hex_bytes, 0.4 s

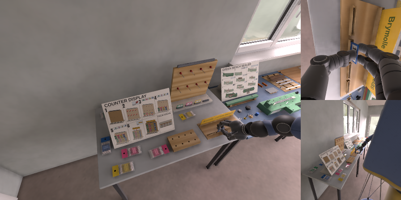R 476 779 493, -17 85 50, -27 -53 80, 0, tips 0 1 169, 15 23 180, -15 23 180. Base. Camera 1596, 0 70 71, 100 1 0

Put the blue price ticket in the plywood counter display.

8028207CC800800800FFF8008008008007B37E88007C97F5800800800
